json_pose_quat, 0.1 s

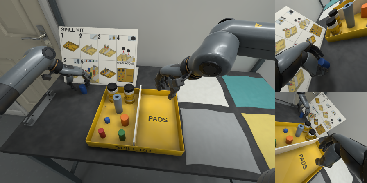R 438 -184 176, 0 0 -100, 96 29 0, 37, tips 17 20 124, 26 74 125, 6 73 124, -15 73 121. L 672 172 53, 0 -1 -100, -35 94 0, 44, tips 17 -17 124, 26 -77 125, 6 -77 125, -15 -77 121. Base. Head -11 46. Camera 129 -16 519, 68 -14 -72, -20 -98 0
{"right": {"position": [0.438, -0.184, 0.176], "rotation": [0.001, 0.597, 0.802, 0.001], "gripper": 0.037, "thumb": [0.017, 0.020, 0.124], "index": [0.026, 0.074, 0.125], "middle": [0.006, 0.073, 0.124], "ring": [-0.015, 0.073, 0.121]}, "left": {"position": [0.672, 0.172, 0.053], "rotation": [0.001, 0.178, -0.984, 0.003], "gripper": 0.044, "thumb": [0.017, -0.017, 0.124], "index": [0.026, -0.077, 0.125], "middle": [0.006, -0.077, 0.125], "ring": [-0.015, -0.077, 0.121]}, "base": [0.000, 0.000, 0.000], "head": [-0.201, 0.798]}

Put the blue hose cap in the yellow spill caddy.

{"right": {"gripper": 0.036}, "left": {"position": [0.672, 0.172, 0.047], "rotation": [0.001, 0.177, -0.984, 0.003], "thumb": [0.016, -0.017, 0.124], "ring": [-0.016, -0.077, 0.121]}}
